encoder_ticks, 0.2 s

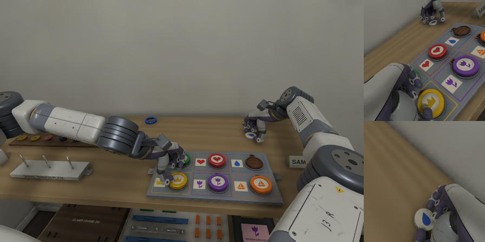R joints 81 38 -75 39 110 -66 -32, 726 -331 0, -12 23 -97, 87 50 1, 25, tips 16 19 107, 16 74 108, 6 43 74, -10 41 66, -21 39 59. L joints 96 18 -94 116 57 -69 95, 455 -104 42, -8 -25 -96, -96 29 0, 24, tips 16 -20 106, 16 -74 108, 6 -43 74, -10 -40 66, -21 -39 60. Torso joints 569. Base. Camera 66 -230 458, 84 21 -51, 20 -98 -7
2973,2483,1198,2495,3297,1300,1687,25,16,19,107,16,74,108,6,43,74,-10,41,66,-21,39,59,3138,2248,975,3367,2695,1268,3126,24,16,-20,106,16,-74,108,6,-43,74,-10,-40,66,-21,-39,60,569,0,0,2048

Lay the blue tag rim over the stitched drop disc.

2973,2482,1198,2493,3298,1300,1686,18,16,24,107,16,69,108,6,43,74,-10,41,65,-21,39,59,3136,2274,983,3339,2694,1255,3144,36,15,-12,111,15,-82,113,6,-43,74,-10,-40,66,-21,-39,60,569,0,0,2048
